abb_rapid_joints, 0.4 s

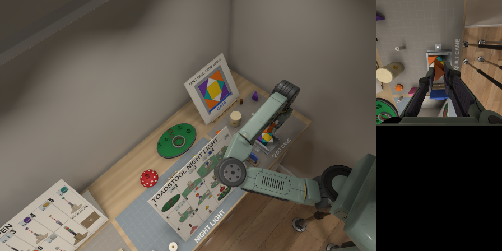R joints -35 103 69 127 67 98 4, 529 -183 143, 0 0 -100, -99 16 0, 20. Torso joints 613. Base. Camera 392 419 1119, 40 -33 -86, -76 -63 -11
MoveAbsJ [-35.2,102.9,69.3,126.5,67.3,98.1,3.7], vmax, fine, tool0;
g_MoveTo 20.0;
Set_torso [613.2];
Set_base [0.0,0.0,0.0];

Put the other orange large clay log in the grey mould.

MoveAbsJ [-42.4,99.8,66.6,136.3,66.0,98.5,37.0], vmax, fine, tool0;
g_MoveTo 11.2;
Set_base [0.1,0.1,0.0];
